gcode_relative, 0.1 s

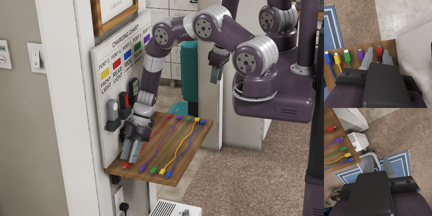R 349 -344 130, 17 -3 -99, -17 -99 0, 30. L 513 189 36, 16 47 -87, 94 -34 -1, 31. Base. Camera -161 1501 983, 34 -82 -46, -93 -36 -4

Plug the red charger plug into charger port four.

T2 G91 G1 X1.3 Y0.5 Z-5.0
